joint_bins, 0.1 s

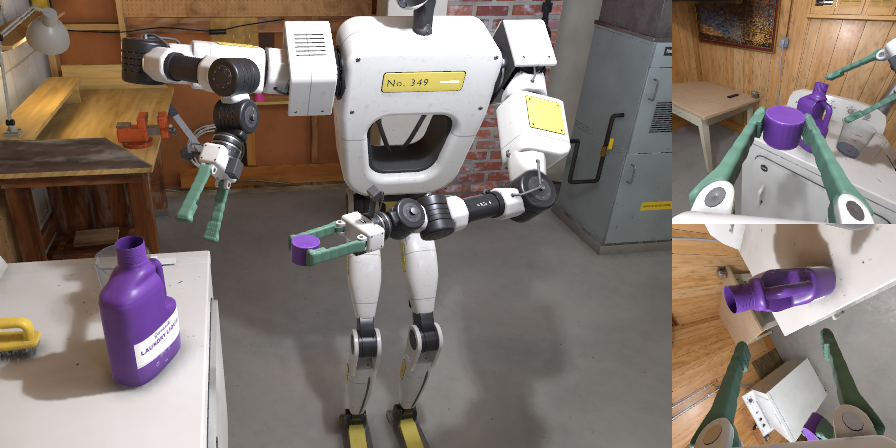R joints -15 99 43 137 -83 -34 80, 480 -556 272, 62 -35 -70, -62 33 -71, 111. L joints 70 -7 -77 77 4 -12 -134, 557 -353 248, 41 -91 1, -91 -41 0, 53. Torso joints 528. Camera 1567 -473 837, -87 16 -46, 17 99 2

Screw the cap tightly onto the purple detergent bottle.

137 140 117 125 135 139 112 228 131 124 123 118 130 134 133 89 128
